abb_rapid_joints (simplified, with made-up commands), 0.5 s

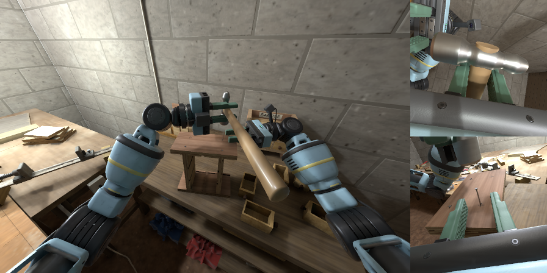R joints 75 25 -21 76 118 -81 117, 588 -124 1063, -3 100 -5, 100 3 0, 34. L joints 82 2 -31 87 88 -55 -123, 566 -114 1165, 12 -99 2, 3 2 100, 25. Torso joints 407. Base. Head -4 35. Camera 202 -7 1331, 82 -6 -57, -7 -100 0
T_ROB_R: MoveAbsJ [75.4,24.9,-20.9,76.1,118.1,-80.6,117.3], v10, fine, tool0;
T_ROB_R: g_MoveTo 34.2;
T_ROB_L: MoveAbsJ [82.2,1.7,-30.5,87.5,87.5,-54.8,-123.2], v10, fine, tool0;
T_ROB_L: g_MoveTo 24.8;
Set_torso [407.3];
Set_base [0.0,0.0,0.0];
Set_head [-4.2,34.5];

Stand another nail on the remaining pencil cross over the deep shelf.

T_ROB_R: MoveAbsJ [77.5,28.9,-18.0,72.3,121.3,-86.5,116.8], v150, fine, tool0;
T_ROB_L: MoveAbsJ [82.2,1.7,-30.5,87.5,87.5,-54.8,-123.0], v10, fine, tool0;
T_ROB_L: g_MoveTo 0.2;
Set_base [0.0,-0.2,0.0];
Set_head [-4.1,34.5];
